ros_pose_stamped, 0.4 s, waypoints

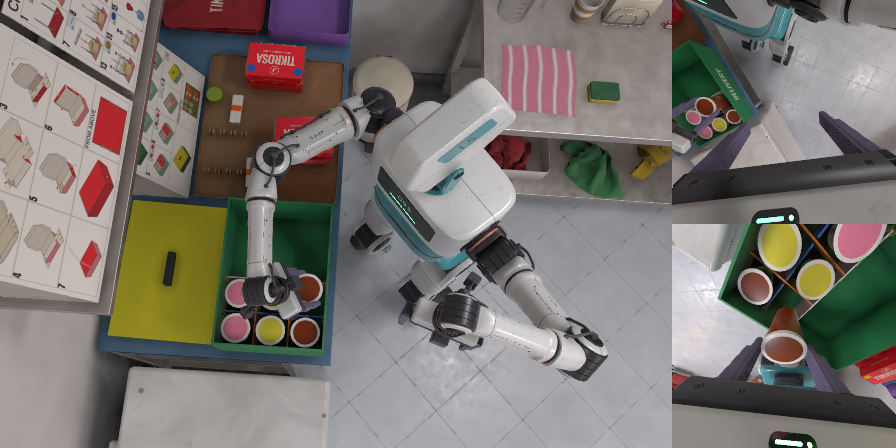R 436 -2 250, -43 8 -90, -18 -98 0, 78. L 298 273 494, 0 0 -100, -50 87 0, 128. Base. Camera 594 260 1836, -19 -22 -96, -80 60 3
right_pose: {position: {x: 0.4363, y: -0.0022, z: 0.2498}, orientation: {x: -0.971, y: 0.086, z: 0.221, w: 0.021}}
right_gripper: {position: 0.0782}
left_pose: {position: {x: 0.2984, y: 0.2728, z: 0.4944}, orientation: {x: 0.259, y: -0.966, z: 0.000, w: 0.000}}
left_gripper: {position: 0.1280}
base: {forward: 0.0000, left: 0.0000, turn_left: 0.000}

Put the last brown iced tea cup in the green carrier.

right_pose: {position: {x: 0.4357, y: -0.0028, z: 0.1849}, orientation: {x: -0.971, y: 0.086, z: 0.221, w: 0.021}}
right_gripper: {position: 0.0723}
left_pose: {position: {x: 0.2981, y: 0.2728, z: 0.4944}, orientation: {x: 0.259, y: -0.966, z: 0.000, w: 0.000}}
